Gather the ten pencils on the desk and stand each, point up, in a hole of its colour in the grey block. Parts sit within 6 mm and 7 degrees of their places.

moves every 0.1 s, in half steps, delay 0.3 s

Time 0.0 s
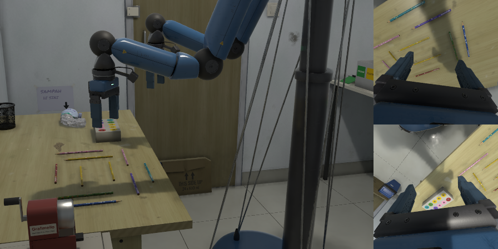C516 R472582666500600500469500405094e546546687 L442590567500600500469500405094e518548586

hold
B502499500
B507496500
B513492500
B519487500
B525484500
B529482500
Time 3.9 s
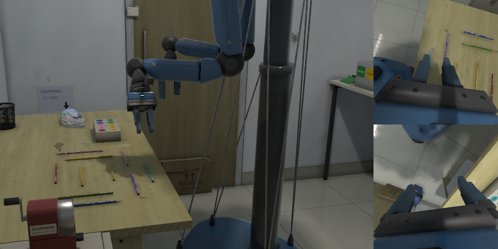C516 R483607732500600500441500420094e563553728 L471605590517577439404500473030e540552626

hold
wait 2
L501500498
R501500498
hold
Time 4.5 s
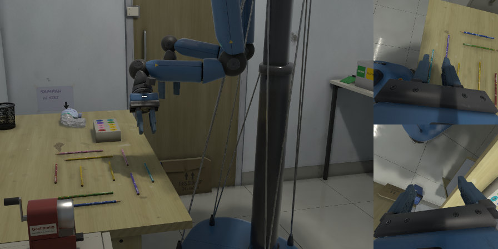C516 R482607732500600500441500419094e562553728 L471605590517577438404500474030e541552626

hold
R500498500
hold
R500502500 L500502500
R500514500e500514500 L500514500e500514500
R500530500e500532500 L500528500e500532500
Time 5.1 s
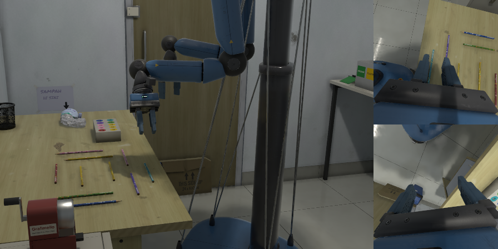C516 R483607732500600500441500419094e562553728 L472605590517577438404500473030e541552626

R500542500e500542500 L500540500e500542500
R500550500e500542500 L500550500e499542502
R500548500e500540500 L500550500e497540500
R500540500e500540500 L500542500e500540500
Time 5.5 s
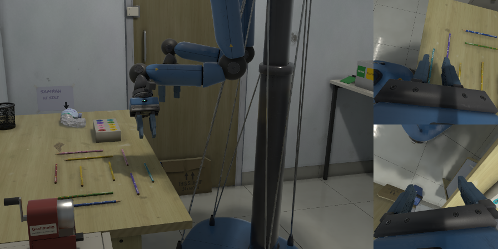C516 R483613732500600500441500419094e562559728 L472611590517577438404500473030e541557626

R500538500e500540500 L500538500e500540500
R500540500e500540500 L500540500e500540500
R500540500e500540500 L500538500e500540500
R500540500e500540500 L500538500e500540500
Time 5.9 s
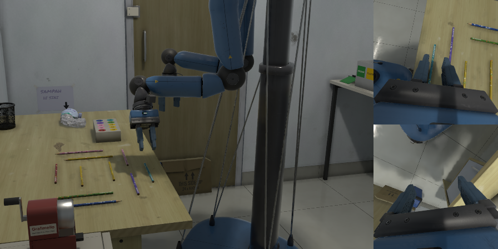C516 R483623732500600500441500419094e562568728 L472621590517577438404500473030e541566626

R500536500e500540500 L500536500e500540500
R500526500e500540500 L500528500e502540501
R500512500e500526500 L500512500e500526500
hold
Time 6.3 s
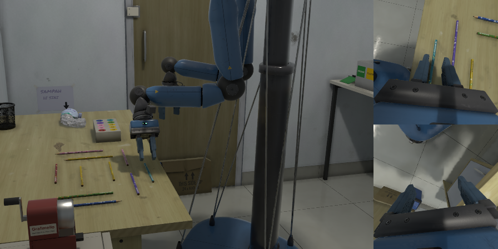C516 R483632732500600500441500419094e562577728 L472630590517577438404500473030e541575626

hold
hold
hold
hold
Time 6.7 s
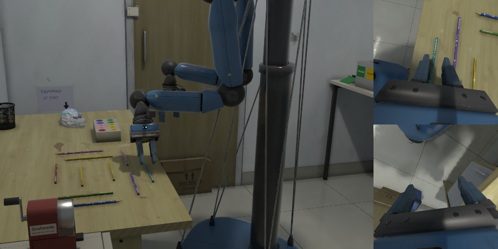C516 R483634732500600500441500419094e562580728 L472632590517577438404500473030e541579626

L501504498
L503508497
L503510497
L501510498
L501510498
L501510498
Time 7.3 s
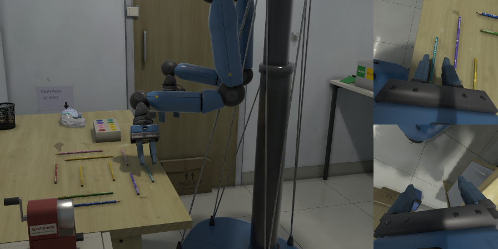C516 R483634732500600500441500419094e562580728 L472633589517577438404500473030e541578626

L501510498
L503510500
L502510501
L500510500
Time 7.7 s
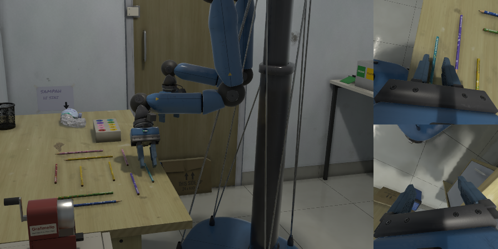C516 R483634732500600500441500419094e562580728 L472635589517577438404500473030e541578626

L498510499
L501510498
L501508498
L500508500
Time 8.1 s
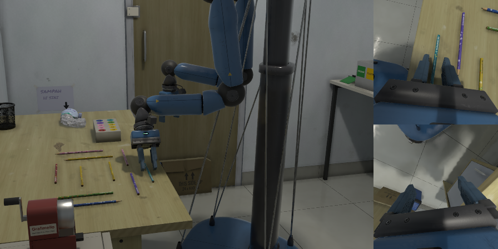C516 R483634732500600500441500419094e562580728 L472637589517577438404500473030e541579626

L500510500
L500500500
hold
hold
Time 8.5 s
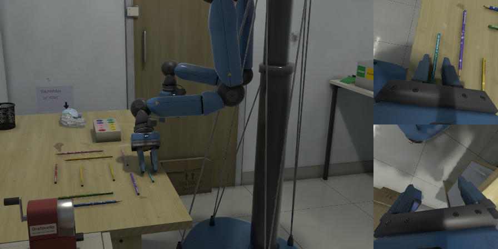C516 R483634732500600500441500419094e562580728 L472639589517577438404500473031e541579626

hold
hold
hold
L500500500500500500470
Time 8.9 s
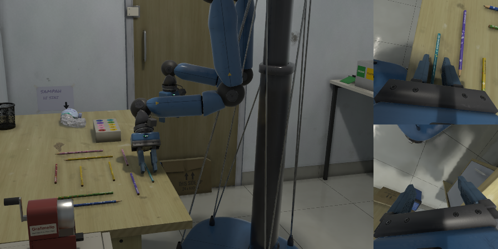C516 R482634732500600500441500419094e562580728 L472639589517577438404500473031e541579626

hold
hold
hold
hold
hold
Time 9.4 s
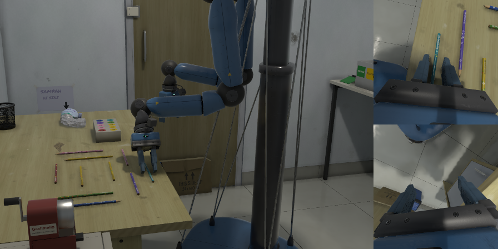C516 R483634732500600500441500419094e562580728 L472639589517577438404500473029e541579626

hold
hold
hold
L501500498
hold
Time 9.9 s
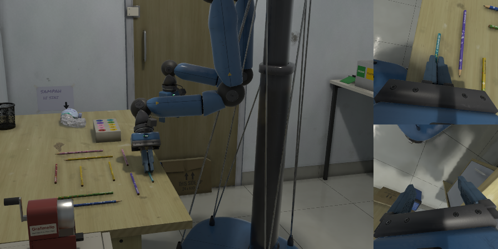C516 R483634732500600500441500419094e562580728 L472639589517577438404500473006e541579626

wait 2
L496484507504498501500
L493468518510498503500
L482458543519498508500
L470452569529498512500
L458452595536498513500
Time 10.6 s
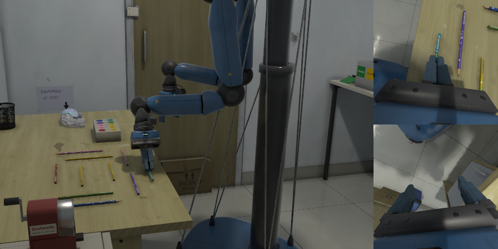C516 R483634732500600500441500419094e562580728 L472635590516579441404499473006e541578626

L449458612541498514500
L445464622545498515500
L444468626545498515500
L443470628545500515500
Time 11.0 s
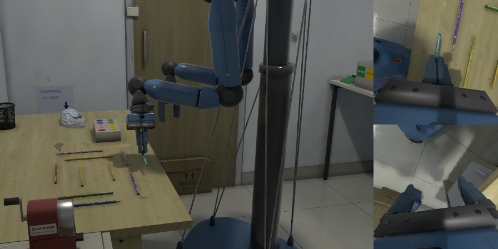C516 R483634732500600500441500419094e562580728 L463625610508593463404497471006e537579624

L443472628545500515500
L443470628544498514500
L443470628544498514500
L445470629545498515500
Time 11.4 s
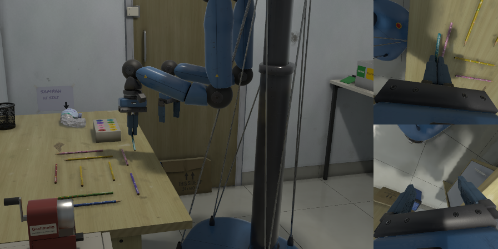C516 R483634732500600500441500419094e562580728 L450619638497600495405495469006e528580625

L445472629545498515500
L445474629545498512500
L443478631545498512500
L443484631546498513500
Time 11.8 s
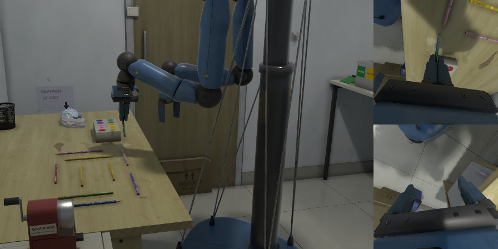C516 R483634732500600500441500419094e562580728 L438612666486595527406495466006e519580627

L446488628546498513500
L452496614542496512500
L459504597536496510500
L470508569528498508500
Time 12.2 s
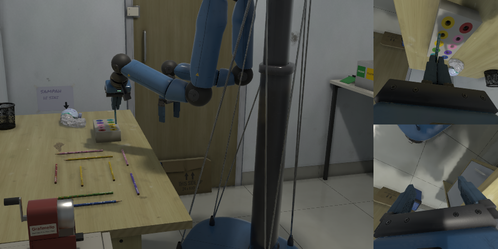C516 R483634732500600500441500419094e562580728 L426609694477580556407498465006e511580631

L481508544517498504500
L490504521509498502500
hold
L500502500
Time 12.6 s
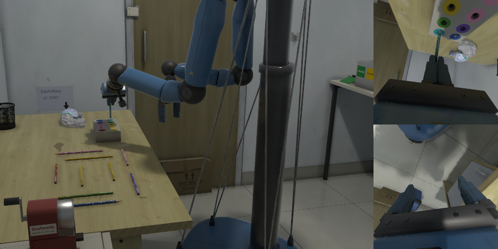C516 R482634732500600500441500419094e562580728 L419610710472565571407501463006e507579633

hold
hold
L501500498
L503502497499500502500
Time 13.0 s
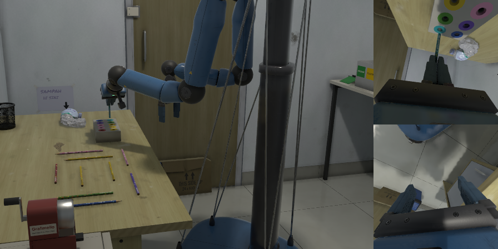C516 R483634732500600500441500419094e562580728 L419610711472564571407501462006e507579634

L503504497
L503506500
L500508500
L500510500
L500510500
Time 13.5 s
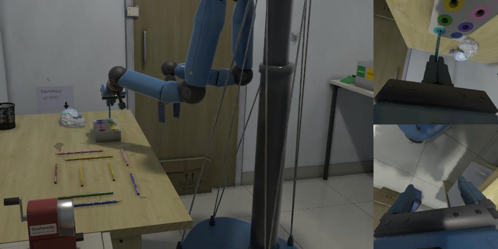C516 R483634732500600500441500419094e562580728 L419611710471564571407500462006e507579633

L500512500
L500510500
L500510500
L500510500
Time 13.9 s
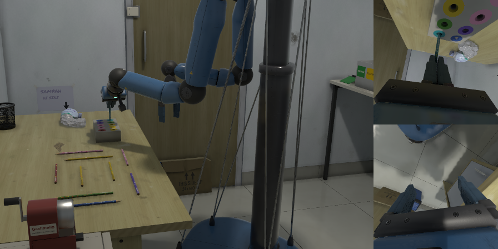C516 R482634732500600500441500419094e562580728 L419613710471564571407500462006e508579633

L500510500
L500510500
L501510498
L501510498
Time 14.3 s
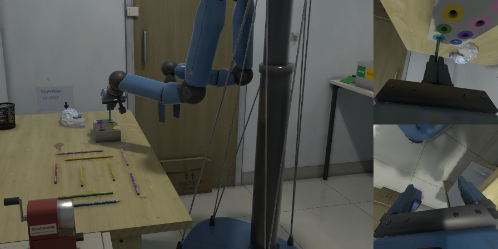C516 R483634732500600500441500419094e562580728 L419616710471564571407500462006e508579633

L500510500
L500510500
L500510500
L500510500
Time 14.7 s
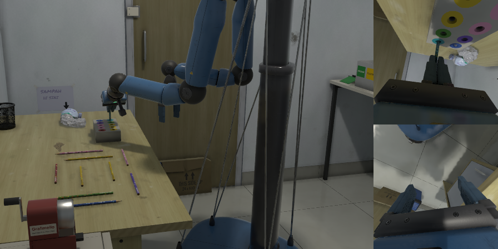C516 R483634732500600500441500419094e562580728 L419618710471564571407500462006e508579633

L500510500
L500510500
L500508500
L500504500
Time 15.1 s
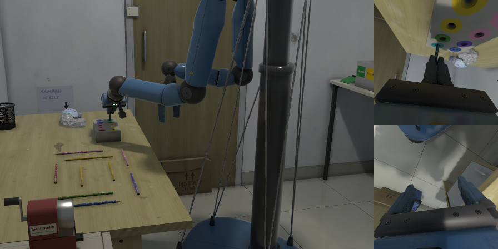C516 R483634732500600500441500419094e562580728 L419621710471564571407500462006e507579633

hold
hold
L500500500500500500516
hold
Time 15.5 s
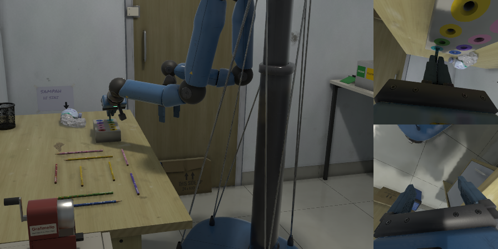C516 R483634732500600500441500419094e562580728 L419622710471564571407500462006e507579633

hold
hold
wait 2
L505498491
L510494477503498500500
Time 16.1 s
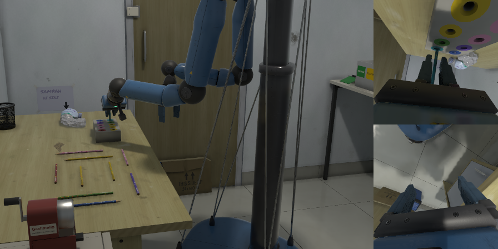C516 R483634732500600500441500419094e562580728 L419622710471564571407500462022e507579633

L510490461508490494500
L507490448519476484500
L501492435528464477500
L494494421532456472500
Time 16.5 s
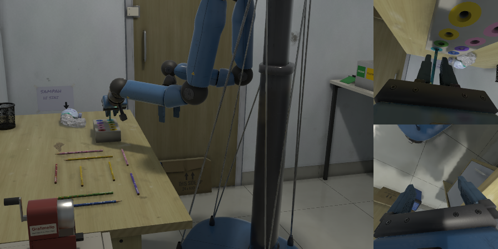C516 R482634732500600500441500419094e562580728 L420621707470563571408501461022e509579632

L491496413535452469508
L487498407537450469500
L484500405537450469500
L480502404536450470500
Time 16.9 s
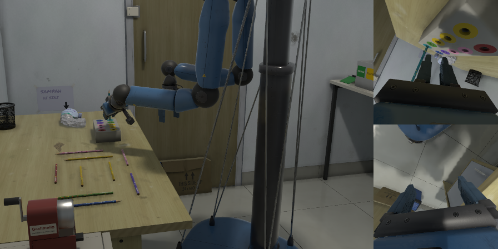C516 R483634732500600500441500419094e562580728 L420620689458553574429532437022e521580626

L480504401536450470500
L479506398536452470500
L479506398536452470500
L479508395536450470500
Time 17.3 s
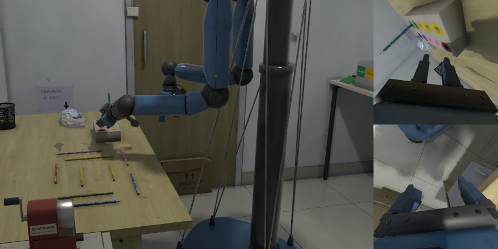C516 R483634732500600500441500419094e562580728 L416620667442544569467565431030e529580626

L481510394539450470500
L483510393538450472500
L488510392538450472500
L492510390539450473500
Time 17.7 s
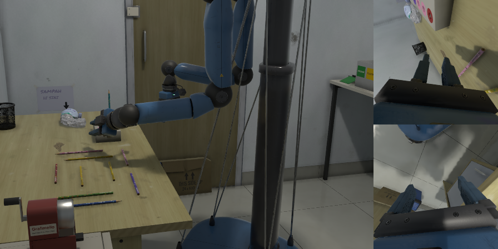C516 R483634732500600500441500419094e562580728 L412622643428540557508586449030e530580627

L493510388539450473500
L499512388538450474500
L504510388539450476500
L507510387539448476500
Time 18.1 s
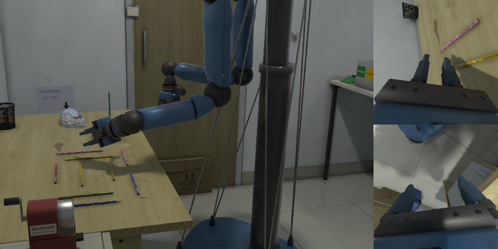C516 R483634732500600500441500419094e562580728 L410624619418542539539591486030e529580629

L513510387538448477500
L517510388538448477500
L521510389540448479500
L526508390538446480500
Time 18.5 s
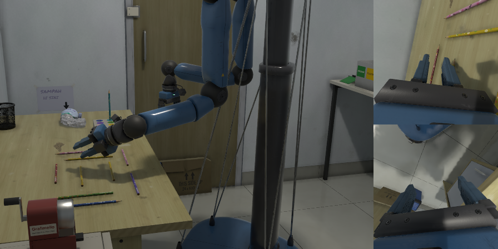C516 R483634732500600500441500419094e562580728 L412626594414547520551580531030e526580628

L529510393538446480500
L530510394538446480500
L532510395538446480500
L532510398538446480500
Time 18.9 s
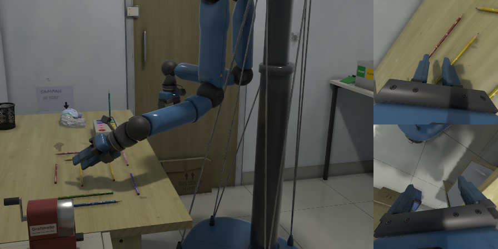C516 R483634732500600500441500419094e562580728 L418628570418557502540556572030e522580625

L532510404538446480500
L531508408538446480500
L528506418534450482500
L525506434530456484500
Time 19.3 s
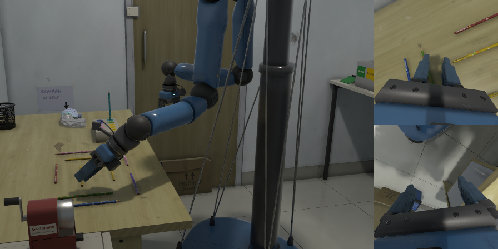C516 R483634732500600500441500419094e562580728 L426631548429570489511526596030e516580617

L519506453525464487500
L513504469518474492500
L506502484510486495500
L502500494
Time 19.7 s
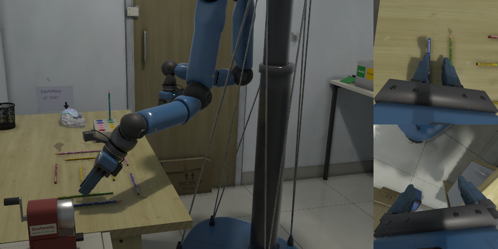C516 R483634732500600500441500419094e562580728 L431632533442580485480503598030e510578607

L500498500
hold
hold
hold
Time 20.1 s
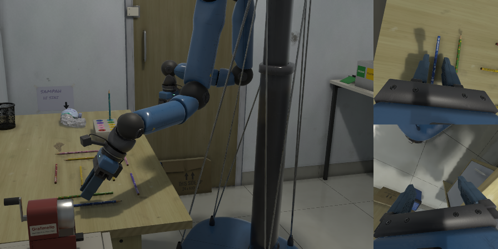C516 R483634732500600500441500419094e562580728 L432632530445582485474500596030e509577605

hold
L499500502
hold
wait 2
L500510500500498500500
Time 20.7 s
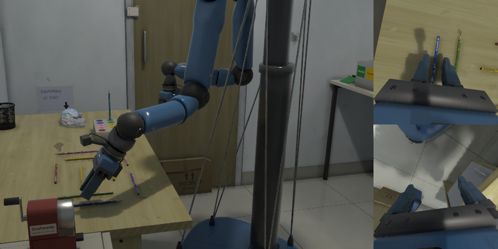C516 R483634732500600500441500419094e562580728 L432632531445582485474500597030e509577605

L502520501
L502524501
L502524501
L500518500
L500510500500500500470
